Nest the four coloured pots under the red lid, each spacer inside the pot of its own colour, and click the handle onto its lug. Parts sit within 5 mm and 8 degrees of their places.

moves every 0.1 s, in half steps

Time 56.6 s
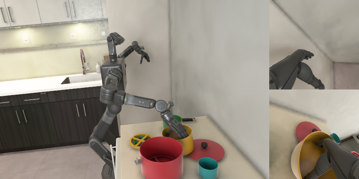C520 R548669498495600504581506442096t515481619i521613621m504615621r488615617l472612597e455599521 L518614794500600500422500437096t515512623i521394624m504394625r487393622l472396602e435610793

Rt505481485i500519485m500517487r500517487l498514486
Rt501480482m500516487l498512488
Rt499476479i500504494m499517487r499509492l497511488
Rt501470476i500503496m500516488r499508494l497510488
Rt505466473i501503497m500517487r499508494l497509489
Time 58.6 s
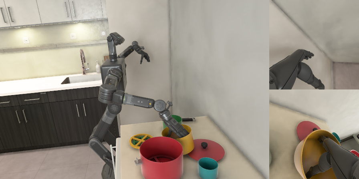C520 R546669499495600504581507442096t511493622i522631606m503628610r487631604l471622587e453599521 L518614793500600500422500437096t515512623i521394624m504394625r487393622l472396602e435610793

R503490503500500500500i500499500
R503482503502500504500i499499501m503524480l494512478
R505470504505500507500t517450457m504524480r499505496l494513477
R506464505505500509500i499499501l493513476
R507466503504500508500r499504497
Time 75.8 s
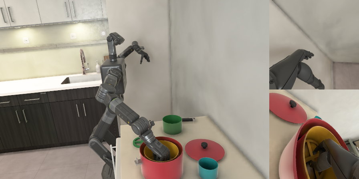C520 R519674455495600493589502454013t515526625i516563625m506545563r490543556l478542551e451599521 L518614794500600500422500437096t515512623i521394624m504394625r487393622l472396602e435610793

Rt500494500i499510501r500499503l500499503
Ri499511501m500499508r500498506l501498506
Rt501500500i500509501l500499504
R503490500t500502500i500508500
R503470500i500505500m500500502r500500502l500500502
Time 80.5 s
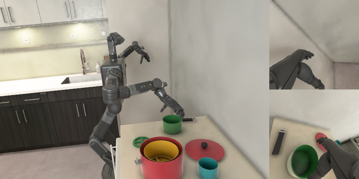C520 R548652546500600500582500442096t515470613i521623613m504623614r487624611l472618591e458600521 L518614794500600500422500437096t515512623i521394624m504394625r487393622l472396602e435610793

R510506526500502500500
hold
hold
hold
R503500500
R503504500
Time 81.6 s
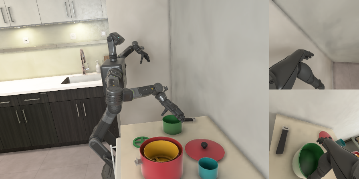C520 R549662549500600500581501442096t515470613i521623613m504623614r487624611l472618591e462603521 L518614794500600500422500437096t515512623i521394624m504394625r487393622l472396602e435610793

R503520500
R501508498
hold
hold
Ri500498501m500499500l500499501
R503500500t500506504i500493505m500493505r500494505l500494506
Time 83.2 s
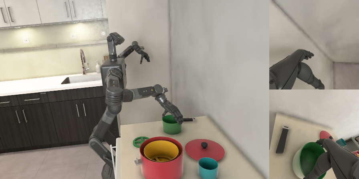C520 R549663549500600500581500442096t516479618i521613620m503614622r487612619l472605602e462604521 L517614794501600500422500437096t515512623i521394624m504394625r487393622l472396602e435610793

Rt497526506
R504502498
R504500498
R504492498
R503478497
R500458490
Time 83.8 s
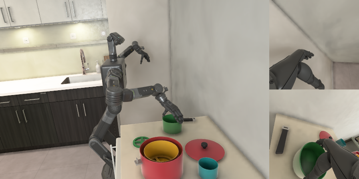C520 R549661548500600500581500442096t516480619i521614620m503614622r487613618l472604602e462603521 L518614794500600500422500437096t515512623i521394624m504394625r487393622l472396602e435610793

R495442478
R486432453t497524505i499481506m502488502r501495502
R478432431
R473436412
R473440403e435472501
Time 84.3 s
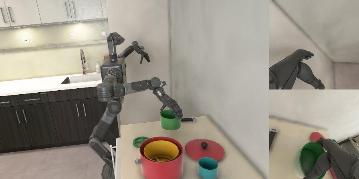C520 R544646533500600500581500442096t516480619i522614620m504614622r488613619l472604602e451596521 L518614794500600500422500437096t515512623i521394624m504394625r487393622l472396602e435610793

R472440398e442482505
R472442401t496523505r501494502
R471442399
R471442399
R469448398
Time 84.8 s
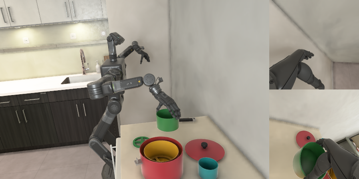C520 R536631507500600501581500442096t515480619i522614620m504614622r488613619l472604602e438592522 L518614794501600500422500437096t515512623i521394624m504394625r487393622l472396602e435610793

R470458394
R468476390
R468488387
R466496386
R468498390
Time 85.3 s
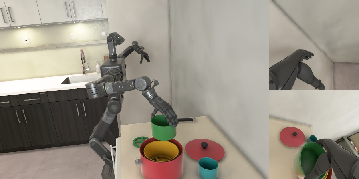C520 R527627478500600501581500442096t515480619i522614620m504614622r488613619l472604602e436591523 L518614793500600500422500437096t515512623i521394624m504394625r487393622l472396602e435610793

R469498395
R473498403
R477498423t498523505m501489502r500493502
R484498443497502500500
R493496471
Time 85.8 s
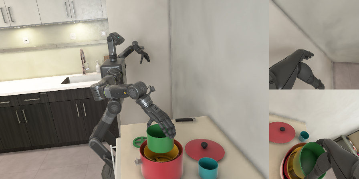C520 R520628458500600501581500442096t515480619i522614620m504614622r488613619l472604602e444594521 L518614793500600500422500438096t515512623i521394624m504394625r487393622l472396602e435610793

hold
R502496504
hold
hold
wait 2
R502496504
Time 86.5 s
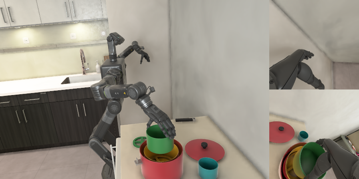C520 R520628457500600500581500441096t515480619i522614620m504614622r487612619l472604602e444594521 L518614793500600500422500437096t515512623i521394624m504394625r487393622l472396602e435610793

hold
R502494504
hold
hold
R503500503
R503514503500498500500t498522505i498480506r501492502
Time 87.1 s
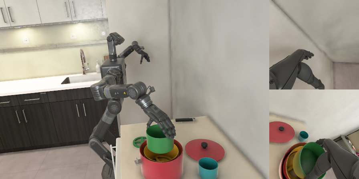C520 R520628457500600500581500441096t515480619i522614620m504614622r487612619l472604602e444594521 L518614793500600500422500437096t515512623i521394624m504394625r487393622l472396602e435610793

R502532504
R502558504
R503578503
R502584501
R502576501
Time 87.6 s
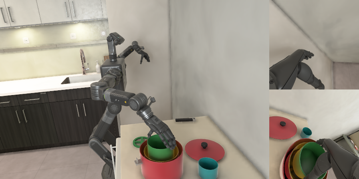C520 R520644457500600500582500442096t516480619i521614620m504614622r488612619l472604602e442594522 L517614793500600500422500437096t515512623i521394624m504394625r487393622l472396602e435610793

R500560503
R502548504
R503530503
R503518503
R502506501
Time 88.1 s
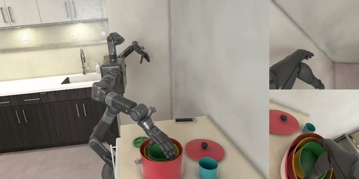C520 R520656457500600500581500442096t516480619i521614620m504614622r488612619l472604602e443594521 L518614793500600500422500438096t515512623i521394624m504394625r487393622l472396602e435610793

hold
hold
R503498503t499511503i499490503m501495501r501497501
Rt500499500i500500501m500500501r500500501
Rt500499499i500501499m500501499r500501499l500501499
Rt499498498i500501499m500501498r500501499l500502499
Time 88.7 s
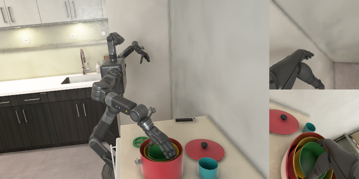C520 R520657457501600500581500442096t516478618i522617619m504615622r487614619l472604602e443594521 L517614793501600500422500437096t515512623i521394624m504394625r487393622l472396602e435610793

Rt497499499i500500499m500502498r500502498l500503498
Rt500498499i500502498m500504498r500503498l500503498
Rt500498499i500502497m501505498
Ri500503496m501505497l499504497
Rt500497498i500502496m501505497
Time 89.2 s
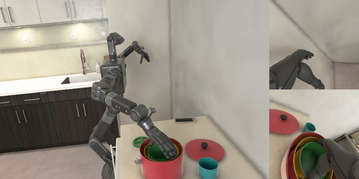C520 R520657457501600500581499442096t515478618i521618618m504616620r487616616l472605602e443594521 L518614793500600500422500437096t515512623i521394624m504394625r487393622l472396602e435610793

Rt500496498i500501499m500505497
Rt500495497i500499501
R504496501t500501500i499499501m500500499r500497502l500504497
Rt500506502i499496501m500498500
Rt500511504i500495502m500495501r500497502
R503490503t500510504
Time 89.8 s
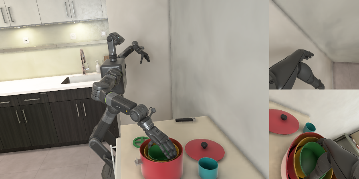C520 R520657457500600500581500442096t515480618i521616617m504616619r487615617l473607600e444594521 L518614793500600500422500437096t515512623i521394624m504394625r487393622l472396602e435610793

R502482501t500506503i500499501m500496502l499502498
R502466501t499502501i500501500m500497502
R502450501t499500500i500501499m500498501e492500501
R502430501i500501499e492502501
R500418503i500499501m500499500r500501499l499506496
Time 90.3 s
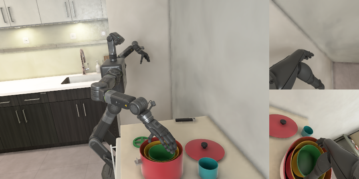C520 R520645457501600500581499442096t515480619i521617617m504614621r487613618l472606601e442594522 L517614793501600500422500437096t515512623i521394624m504394625r487393622l472396602e435610793

R500426503t500497499i500500501m500503499r500504497l500506496
R502444501
R503464500t500497499m500502499l500504497
Rt499499499
hold
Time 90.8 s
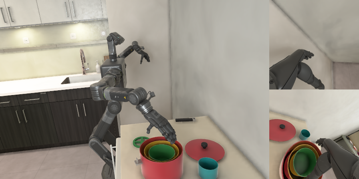C520 R520635457500600500581500442096t515477617i521617618m504617619r487617615l472614595e442594522 L518614793500600500422500437096t515512623i521394624m504394625r487393622l472396602e435610793

Rt500500499
hold
Rt501500500
Rt500501501i499498501m500493501r500499501
Rt502504503i497495503m500464499r500481503l500492505
Rt502507505i495491505m501441482r501442493l503462512
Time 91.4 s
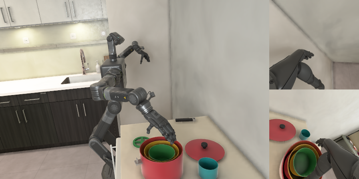C520 R520635457500600500581500442096t515478618i520615619m504606621r487613617l472612596e442594522 L518614793500600500422500437096t515512623i521394624m504394625r487393622l472396602e435610793

Rt500510506i495491505m502439463r502427463l506432493
Rt499509504m502462458r502447452l507435463
Rt499504502r502478462l505463456
Rm501496488l501493471
Rm500499496r501499496l500501489
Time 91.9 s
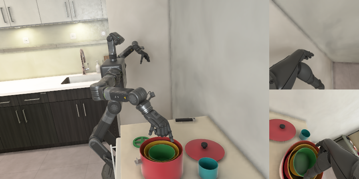C520 R520635457500600500581500442072t516488623i515605624m506544577r490540572l479538567e442594522 L518614793500600500422500437096t515512623i521394624m504394625r487393622l472396602e435610793

R502498504500498500500t500503501i500497501r500500495
R495500519499490502500t499509501i500492501
R487504538497476503500t499513501i500488501l500500499
R476508568495458503500t500512500i500489500
R466510593493442502500t500511500i500494499
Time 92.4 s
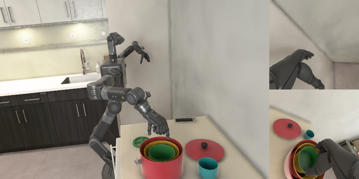C520 R518636462499600499588500452055t515498624i515594627m506544575r490540566l479539560e436592523 L518614793500600500422500437096t515512623i521394624m504394625r487393622l472396602e435610793

R457512607493432502500t500513500i500493499
R455512613493428502500t500514500i500489500
R457516614492426501500t500512500i500489500e429512528
R457524614493426499500t500510500i500488500e433522528
R459542605494432498500t500501500i500497500
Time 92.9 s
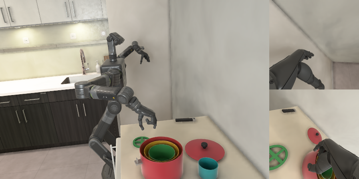C520 R506641492502599489599500516028t515517624i515578626m506544575r490540566l479539560e416593530 L517614794500600500422500437096t515512623i521394624m504394625r487393622l472396602e435610793

R462560595494438498500t501510498i501489498m500500498r500501498l500500498
R468582582496448499500t500501500i500496500m501500500r500501500l501500500
R473592568497454497500t500503500m501500500
R479588555497464497500t500507499i500492499m500500499r500500499l501500500
R482576545498470499500t500500501i499500500m499500500r500499500l500499500
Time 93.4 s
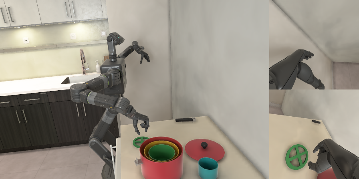C520 R498660512509599487582500557019t515523624i515570625m507544574r490541566l479539560e408599534 L518614794500600500422500437096t515512623i521394624m504394625r487393622l472396602e435610793

R488554531498480499500l499500500
R494534521500486500500t500496501i500505501m500500501r500500501
R498516512
R502504504500498500500l501500500
hold
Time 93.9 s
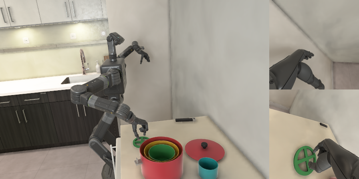C520 R496669517511599487575500566021t515522625i515572626m506544574r490540566l478539560e408601535 L518614794500600500422500437096t515512623i521394624m504394625r487393622l472396602e435610793

hold
hold
hold
R501500498
R500500497
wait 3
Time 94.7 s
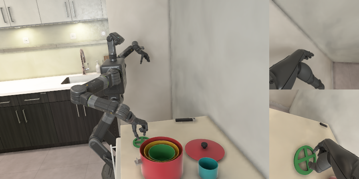C520 R496669517511599487575500566021t515522625i515572626m506544574r490540566l479539560e407601535 L518614794500600500422500437096t515512623i521394624m504394625r487393622l472396602e435610793

R501514498
R501528498
R501538498
R501536498
R501528498
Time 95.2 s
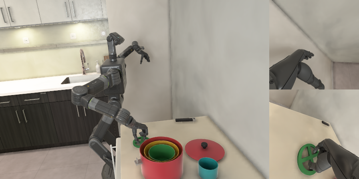C520 R495677516511599487575500566021t515522625i515572626m506544574r490540566l479539560e409603534 L518614794500600500422500437096t515512623i521394624m504394625r487393622l472396602e435610793

R503518500
R503508500
hold
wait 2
Rt500506500i500495500
hold
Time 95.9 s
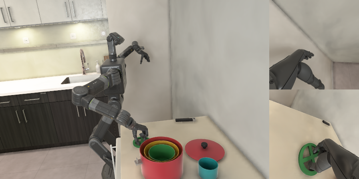C520 R496678516512599487575500566018t515524625i515571626m506544574r490540566l479539560e409603534 L518614794500600500422500437096t515512623i521394624m504394625r487393622l472396602e435610793

hold
Rt500505500i500494500
Rt500505500i500494500
Rt500505500i500494500
Rt500501499i500497499
Rt500508498i501490497m500500499r500500499l500500499
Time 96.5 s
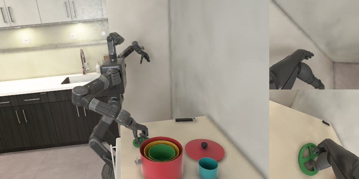C520 R496678516512599487575500566011t515529625i515566626m506544574r490540566l479539560e409603534 L518614794500600500422500437096t515512623i521394624m504394625r487393622l472396602e435610793

Rt501515495i502483494m500500497r500500497l500500497
Rt502521493i504478492
Ri503480493m500500497r500500497
Rt502517495i503484495m500500497r500500497l501501498
Rt501510497i501490497m500500497l501501498
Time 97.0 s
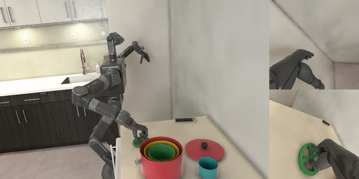C520 R495678516511599487575500566008t515530624i515564625m507544570r490540562l479540556e409603534 L518614794500600500422500437096t515512623i521394624m504394625r487393622l472396602e435610793

Rt501509498i501491498m500500497r500500497l501501498
Rt501508498m500500497r500500497l500500498
Rt501509498i501491498m500500497l500500498
R503492500t501511497i502489497m500500497r500501497l500500498
R501478498t501513496i502487496m500500497l500501498
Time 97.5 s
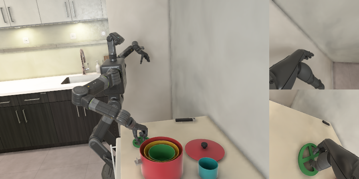C520 R496677516511599487575500566009t515530624i515564625m507544565r490540558l479540553e409603534 L518614794500600500422500437096t515512623i521394624m504394625r487393622l472396602e435610793

R505458494500504500500t501511497i502489497
R507442488500508500500t501509498i501491498m500501498r499501499l500501499
R514428473500516500500l500501499
R520416459499524502500r500501499
R527404445499532502500r500501499e505482497
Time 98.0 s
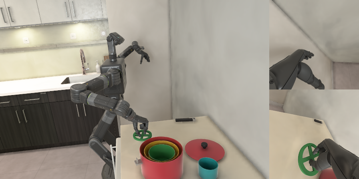C520 R498662511510598486582500557010t515530624i515564626m507545563r490541557l478542551e408599534 L517614794501600500422500437096t515512623i521394624m504394625r487393622l472396602e435610793

R531400435500536500500
R536406421500544500500r500501499
R539422411500550500500t501511497i502489497
R546452396500558500500t501513496i502487496
R550480386498564499500t501515495i502485495
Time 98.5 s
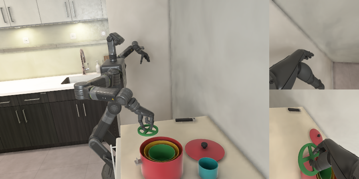C520 R506642489503599484598500520009t515530624i515564626m507545563r490543556l478542551e417594530 L518614794501600500422500437096t515512623i521394624m504394625r487393622l472396602e435610793

R554496379497568500500t502517494i503483494
R553500381497566500500t502519494i503482494
R548502392497560500500i503481493
R541502407497552500500
R530502431497540500500t502520494
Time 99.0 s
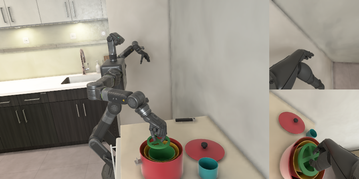C520 R518641459494599485593500463009t515530624i515563625m507545563r490543556l478542551e437593523 L518614793500600500422500437096t515512623i521394624m504394625r487393622l472396602e435610793

R518502455497526500500
R509500479497514500500
Rt501514496i502487496
Rt501509498i501492498
hold
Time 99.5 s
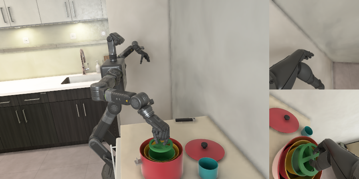C520 R520642455492598485589500455009t515530624i515564625m507545563r490543556l478542551e442594522 L517614793501600500422500437096t515512623i521394624m504394625r487393622l472396602e435610793

hold
hold
R503516500
R503536500
R504564501502498501500
R504582501
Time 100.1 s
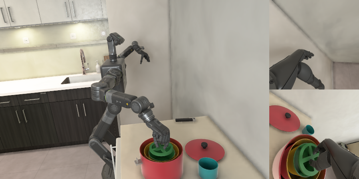C520 R520649455492599485590500456010t515530625i515564625m507545563r490543556l478542551e443595521 L517614794500600500422500437096t515512623i521394624m504394625r487393622l472396602e435610793

R502586501
R502576501t501510497i502491497
R502564501
R502550501i501492498
R502534501t501509498
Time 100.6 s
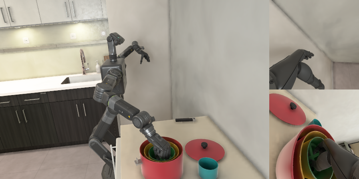C520 R520668455492599485590501456009t515530624i516564625m507545563r490543556l478542551e447597521 L518614793500600500422500438096t515512623i521394624m504394625r487393622l472396602e435610793

R502520501i501491498
R502510501
hold
Rt500510497i501490497
Rt501512496i502488496
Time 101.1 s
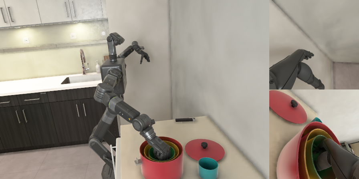C520 R520671455492599485590501456009t515530624i515564625m507545563r490543556l478542551e448598521 L517614794501600500422500437096t515512623i521394624m504394625r487393622l472396602e435610793

Rt501510497i502490497
Rt501505499i501495499
R503502503t500500501i500500501
Rt500499500i500501500
Rt500499500i500502500
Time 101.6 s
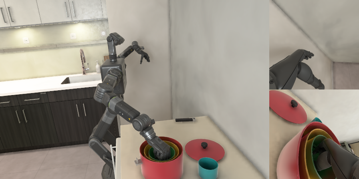C520 R520671455492599485590501456011t515529625i515565625m507545563r490543556l478542551e448598521 L517614794501600500422500437096t515512623i521394624m504394625r487393622l472396602e435610793

Rt500498500i500503500
Rt500497500i500504500
Rt500493500i500507500m500499504r500500503l500499503
Rt500493500i499508500m500499506r500499503
Rt501494499i500507500r500498507l501498506
Rt501496500i500506501m500500506r500499504l500499504
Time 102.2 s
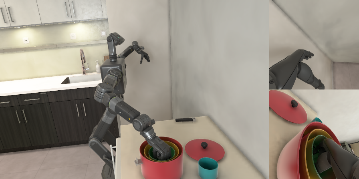C520 R520671455492599485590501456021t515521624i515571625m507544568r490541561l478540555e448598521 L518614794500600500422500437096t515512623i521394624m504394625r487393622l472396602e435610793

R503490500m499500506r500499503l500500503
R503470500t500502500i500501500r500499504l500499503
R503440500t500511498i501491498m500500501r500500502l501499502
R502408501t501518496i502482496m500500497r500501499l501500499
R502386501t500501500i500499500m500500501r500500502l501500501
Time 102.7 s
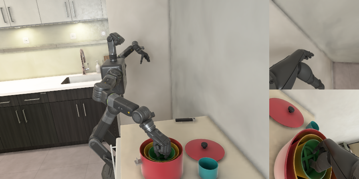C520 R520657455492599485590501456006t516532622i517563623m506544571r490541563l479540558e445596521 L518614793500600500422500437096t515512623i521394624m504394625r487393622l472396602e435610793

R502380504t500503500i500497500m500500501r500500501l501500500
R502392501t499490502i498509502m500500502l500500502
R503414500m500500501r500500501l500500501
R503446500i499505501
R503476503t500497501
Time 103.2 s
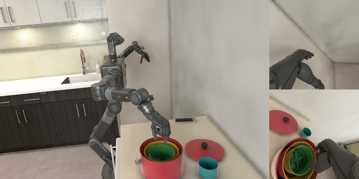C520 R520636455492599485590501456019t515523624i515571625m506543574r490540566l479539560e444594521 L518614794500600500422500437096t515512623i521394624m504394625r487393622l472396602e435610793

R503494503
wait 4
R505498504
hold
hold
hold
